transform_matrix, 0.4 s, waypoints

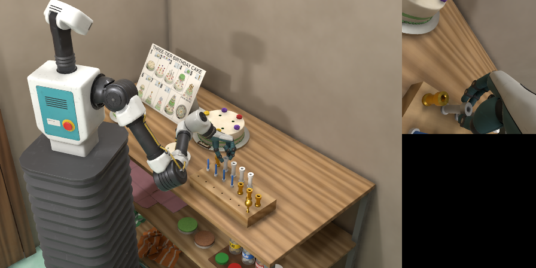R 321 -482 119, -24 -29 -93, 76 -65 0, 19, tips 15 27 125, 24 61 126, 6 62 125, -10 40 66, -22 39 60. Base. Camera -1370 -926 1443, 78 26 -57, 31 -95 0
matrix: 0.602 0.762 -0.240 0.321 0.706 -0.648 -0.287 -0.482 -0.374 0.003 -0.927 0.119; gripper: 0.019; thumb: 0.015 0.027 0.125; index: 0.024 0.061 0.126; middle: 0.006 0.062 0.125; ring: -0.010 0.040 0.066; little: -0.022 0.039 0.060
base: 0.000 0.000 0.000

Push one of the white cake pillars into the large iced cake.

matrix: 0.602 0.762 -0.240 0.322 0.706 -0.648 -0.286 -0.482 -0.374 0.003 -0.927 0.131; gripper: 0.003; thumb: 0.015 0.037 0.123; index: 0.023 0.057 0.125; middle: 0.006 0.060 0.124; ring: -0.010 0.040 0.061; little: -0.020 0.039 0.055
